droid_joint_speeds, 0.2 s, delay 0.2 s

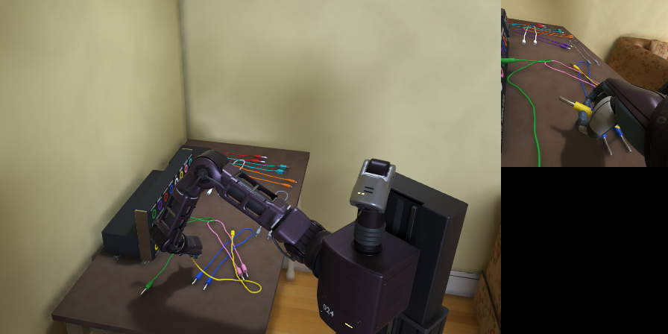R joints -32 129 -39 100 -67 61 16, 162 -582 66, -9 -43 -90, -98 20 0, 2, tips 15 29 90, 15 50 91, 6 38 53, -8 36 47, -18 35 43. Torso joints 576. Base. Camera 803 470 1054, -57 -67 -48, -76 65 1

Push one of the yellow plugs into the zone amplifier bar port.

[0.08, 0.12, -0.31, 0.33, -0.69, -0.50, 0.05, 1.00, 0.000, 0.000, 0.000, 0.000, 0.000, 0.000, 0.000, 0.000, 0.000, 0.000, 0.000, 0.000, 0.000, 0.000, 0.000, 0.000, 0.000, 0.000, 0.00]
